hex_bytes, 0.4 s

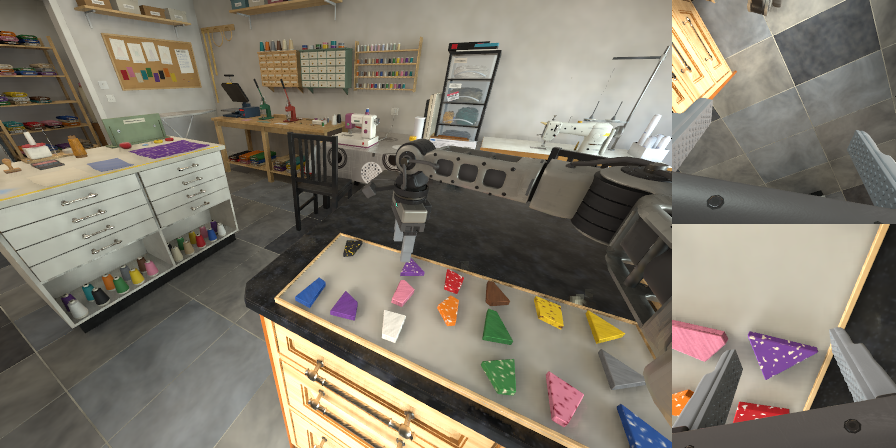R 154 343 477, 0 100 -1, 2 1 100, 72. L -312 -20 -30, 0 100 0, -92 0 -39, 110. Base. Head -23 31. Camera 412, 0 51 86, 100 0 0

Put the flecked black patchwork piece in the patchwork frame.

C6BA7C88D7F07EF69258E800800800800800800000800800800800800
